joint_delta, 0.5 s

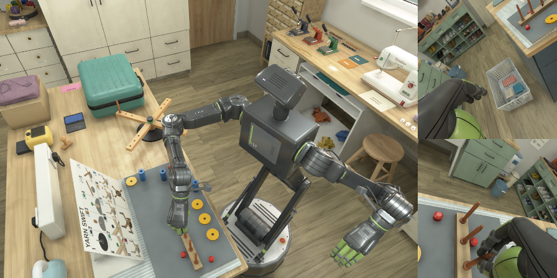R joints 88 23 -87 87 74 -59 26, 553 16 113, -1 0 -100, 74 67 -1, 0, tips 15 40 124, 24 56 125, 7 53 125, -10 40 62, -21 40 56. L joints 126 129 -81 127 102 -98 -9, 202 475 205, 0 1 -100, -98 17 0, 96, tips 15 12 123, 21 -106 124, 4 -106 125, -13 -107 122, -28 -104 102. Torso joints 453. Base. Camera 814 460 1150, -46 -52 -72, -75 66 0

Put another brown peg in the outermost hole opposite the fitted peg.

R553598546545557434477500t501508497i498494498m500498499r500500496l500501496 L500501499501499501500500 T501 B500500500
